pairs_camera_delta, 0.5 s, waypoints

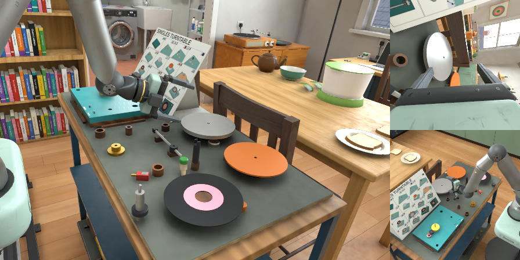R -38 -82 884, 88 22 42, 40 -82 -41, 108. Base. Camera 1249, 8 -89 -44

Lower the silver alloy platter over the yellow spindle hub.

position x=-5 y=+26 z=+13 rotation rx=-4.6 ry=-4.1 rz=-2.6 | base forward=+0 left=+0 turn_left=+0.0
